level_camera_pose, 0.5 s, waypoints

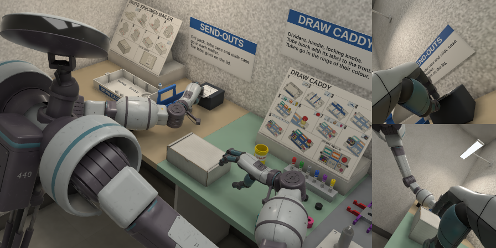R 229 1003 1182, -47 74 48, -51 -67 53, 70, tips 22 13 153, 30 103 154, 6 103 154. L 134 1031 1777, 31 52 79, -20 85 -48, 1, tips 21 -47 154, 30 -68 155, 6 -69 155. Base. Camera 1963, 4 56 83, 100 -7 0
R557751546453574548449433553070t500500500i500500500m500500500 L533758694531552579480585452001t500500500i500500500m500500500 B500500500

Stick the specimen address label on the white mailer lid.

Rm500499500 L533751694531551580480586453000t500497499i500503499m500502499
